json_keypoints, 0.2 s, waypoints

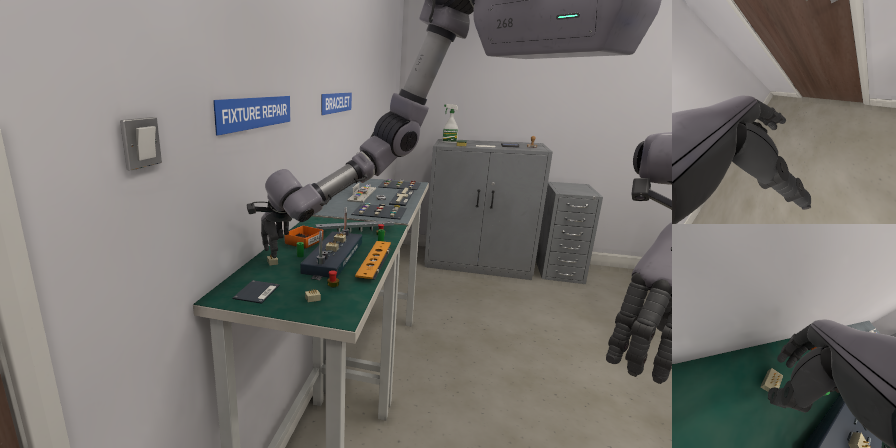R 362 -528 42, 0 0 -100, -31 -95 0, 40, tips 15 19 124, 23 74 126, 5 75 125, -11 40 66, -27 38 59. L 381 348 206, 0 0 -100, -100 0 0, 96, tips 15 12 123, 26 -105 124, 5 -106 125, -16 -106 122, -40 -102 103. Base. Camera 924 469 476, -59 -75 -30, -79 62 1
{"right": {"points": [362.1, -527.7, 161.7, 370.8, -499.3, 41.6, 352.4, -556.7, 41.8], "thumb": [14.8, 19.3, 124.3], "index": [22.9, 74.3, 125.6], "middle": [5.0, 75.0, 125.0], "ring": [-11.3, 40.2, 66.1], "little": [-27.0, 37.6, 59.3]}, "left": {"points": [381.4, 347.6, 325.8, 323.4, 347.7, 205.8, 439.4, 347.6, 205.8], "thumb": [15.0, 12.0, 123.1], "index": [25.9, -105.4, 124.4], "middle": [5.0, -106.2, 125.3], "ring": [-16.1, -106.3, 121.7], "little": [-39.7, -102.0, 103.2]}, "base": [0.0, 0.0, 0.000]}

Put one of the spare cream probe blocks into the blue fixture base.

{"right": {"points": [362.1, -526.5, 143.7, 370.9, -497.2, 23.7, 351.9, -555.9, 23.8], "thumb": [14.8, 18.5, 124.3], "index": [22.6, 74.8, 125.6], "middle": [5.0, 75.5, 125.0], "ring": [-11.4, 40.2, 65.6], "little": [-27.5, 38.3, 58.7]}, "left": {"points": [381.3, 347.7, 325.9, 323.3, 347.8, 205.9, 439.3, 347.8, 205.8]}, "base": [-0.2, -0.1, 0.000]}
